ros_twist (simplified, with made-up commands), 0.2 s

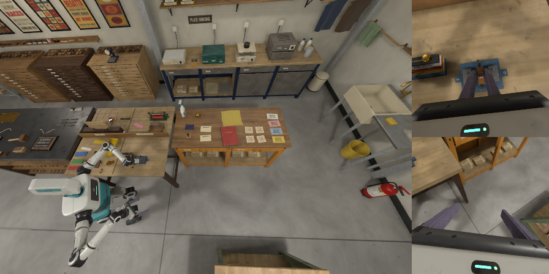R 508 -296 182, 47 22 -86, 42 -91 0, 128. L 521 253 39, 21 43 -88, 91 -42 1, 25. Base. Camera 1071 -671 1601, 15 48 -86, 91 -40 -6

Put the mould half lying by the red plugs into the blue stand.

right_twist: {linear: {x: 0.000, y: 0.000, z: 0.000}, angular: {x: 0.00, y: 0.00, z: 0.00}}
right_gripper: {position: 0.128}
left_twist: {linear: {x: -0.002, y: -0.009, z: 0.129}, angular: {x: 0.00, y: 0.00, z: -0.04}}
left_gripper: {position: 0.025}
cmd_vel: {linear: {x: 0.000, y: 0.000}, angular: {z: 0.00}}
